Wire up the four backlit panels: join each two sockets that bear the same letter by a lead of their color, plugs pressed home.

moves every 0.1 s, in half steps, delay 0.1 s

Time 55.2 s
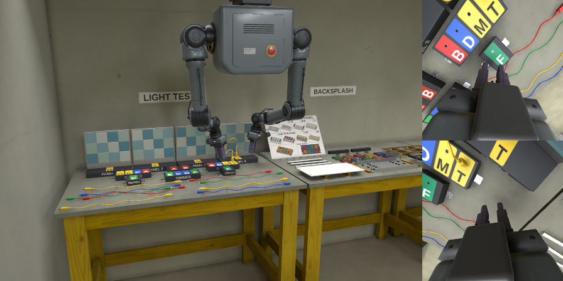C512 R565628725486599505551502586022e605553643 L516628695523597505572486432022e489553608

R555518408481466462500 L459516405473524530500
R554520405486466462500 L458522403476524533500
R553522407490466461500 L458524403481524535500
R553524407493466460500 L460524403485524537500
R553526407494466461500 L460526403488526539500
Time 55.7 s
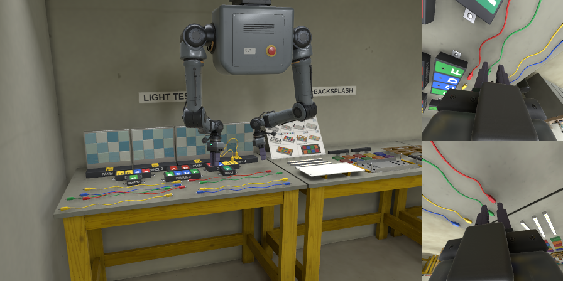C512 R581633699524597493521502598022e619551638 L504633669492597479559487420022e481553602

R553528407499466461500 L462528409490528539500
R552530411501466461500 L464528409493528538500
R550530415503468462500 L464528414493526538500
R545526423504470465500 L467526424492524536500
R537522437504474469500 L474522437493520527500
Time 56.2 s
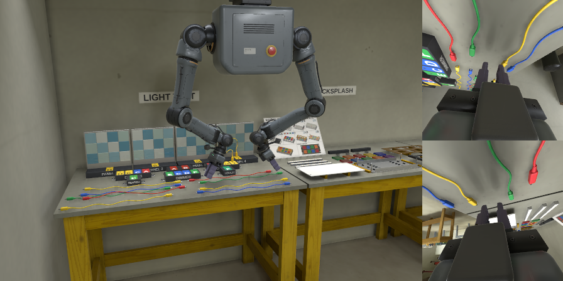C512 R597641672561579509486500599022e632547647 L493641641448583478537499407022e464551603

R527516455503482477500 L480516455496514520500
R514510471503488488500 L485510472497510514500
R510506487500494494500 L495506485497506507500
L500502494
R499500497500500500500
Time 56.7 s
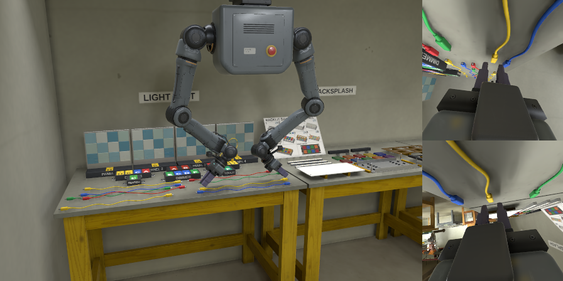C512 R603644664570568520473500596022e629547649 L489644631434573482527500404022e465551605

hold
hold
R498502499 L502502501
R496506498 L499504502
R496510498 L499510502500498500500
